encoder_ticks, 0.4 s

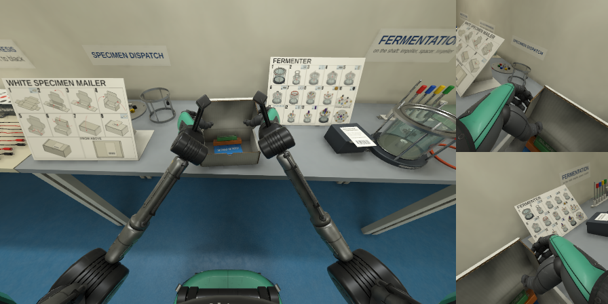R joints 24 13 -27 117 -20 -67 101, 594 -87 982, 70 49 -51, 63 -77 11, 46, tips 15 18 124, 21 82 123, 4 75 125, -12 71 122, -28 74 110. L joints 24 13 -32 119 -28 -73 109, 580 84 982, 76 -42 -50, -54 -83 -12, 45, tips 15 -19 124, 20 -82 124, 5 -76 125, -12 -74 122, -28 -75 110. Torso joints 244. Base. Head 0 40. Camera 138 0 1296, 68 0 -73, 0 -100 0
2316,2192,1739,3384,1823,1283,3197,46,15,18,124,21,82,123,4,75,125,-12,71,122,-28,74,110,2320,2195,1680,3398,1728,1212,3284,45,15,-19,124,20,-82,124,5,-76,125,-12,-74,122,-28,-75,110,244,0,0,2048,2048,2503

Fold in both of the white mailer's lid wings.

2340,2213,1742,3393,1921,1257,3123,79,15,5,124,21,100,122,4,98,124,-13,89,121,-28,89,109,2339,2205,1686,3409,1813,1192,3212,72,15,-5,124,21,-89,125,4,-93,125,-12,-89,122,-27,-91,109,244,0,0,2048,2048,2503
